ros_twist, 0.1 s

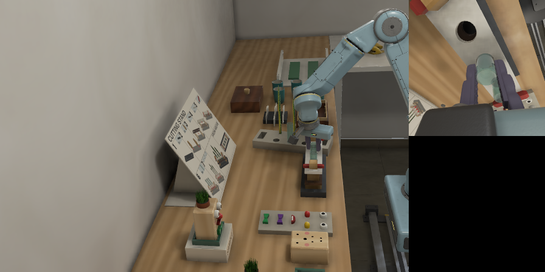R 439 -62 127, -5 -14 -99, -93 37 -1, 23. Camera 439 1421 959, 22 -86 -46, -98 -19 -11

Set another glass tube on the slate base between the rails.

twist: {linear: {x: -0.002, y: 0.004, z: -0.018}, angular: {x: 0.00, y: 0.00, z: 0.00}}
gripper: {position: 0.013}
